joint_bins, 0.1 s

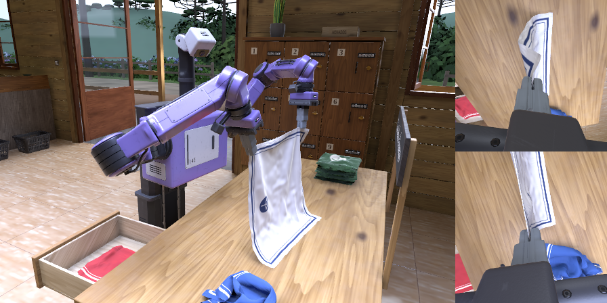R joints 106 54 110 105 -21 -117 9, 445 -151 1155, 6 42 -91, 100 0 7, 2. L joints 166 40 40 101 -4 -105 147, 440 207 1170, 7 -10 -99, 97 -23 9, 2. Torso joints 696. Base. Camera 910 -903 1414, -56 77 -29, 80 60 2

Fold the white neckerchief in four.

127 132 126 135 131 130 130 0 131 131 125 135 130 128 130 0 128 128 128 128
